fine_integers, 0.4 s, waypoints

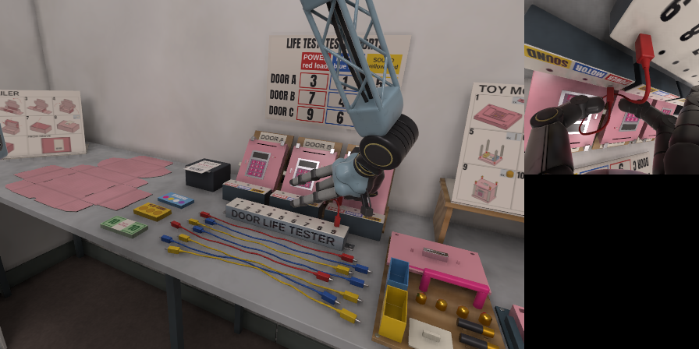R 788 458 86, 12 68 -72, -98 21 3, 21, tips 0 -23 158, 30 125 157, 0 21 160, -30 124 157. Base. Camera 375 -188 402, 27 90 -34, 96 -27 5
78811,45831,8559,-15536,19370,6609,2067,0,-2327,15760,3034,12510,15666,0,2070,16016,-3035,12429,15716,0,0,0

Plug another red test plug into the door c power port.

78743,45829,8416,-15538,19369,6602,1074,0,-1826,15760,3034,12505,15681,0,1620,16016,-3034,12464,15685,-10,1,3
